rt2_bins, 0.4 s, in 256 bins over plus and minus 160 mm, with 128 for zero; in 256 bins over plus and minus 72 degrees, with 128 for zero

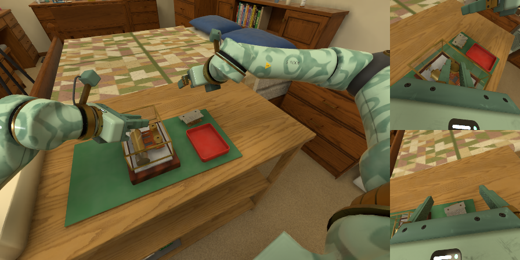R 614 -300 970, 80 -9 -60, -11 -99 0, 110. L 553 -80 941, 33 -75 -58, -91 -40 0, 21. Base. Head -31 45. Camera 204 -42 1226, 60 -36 -71, -52 -86 0

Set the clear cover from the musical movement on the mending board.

0 128 128 128 128 128 128 0 128 128 166 128 128 128 255 128 128 128 128 128
